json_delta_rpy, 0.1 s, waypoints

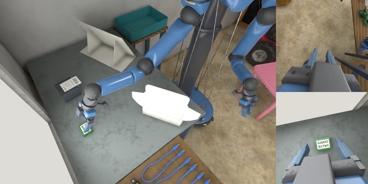R 530 -810 937, 28 -42 -86, -83 -56 0, 92. L 427 201 775, 45 18 -88, 36 -93 -1, 30. Base. Camera 906 -526 1720, -58 2 -81, 3 100 0

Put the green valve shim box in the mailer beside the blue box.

{"right": {"position": {"x": 0.7, "y": -0.3, "z": -53.5}, "rotation": {"roll": 0.1, "pitch": 0.2, "yaw": 0.4}}, "left": {"position": {"x": 0.1, "y": 0.0, "z": -0.6}, "rotation": {"roll": 0.2, "pitch": 0.1, "yaw": 0.3}}, "base": {"forward": 0.0, "left": -0.1, "turn_left": 0.0}}
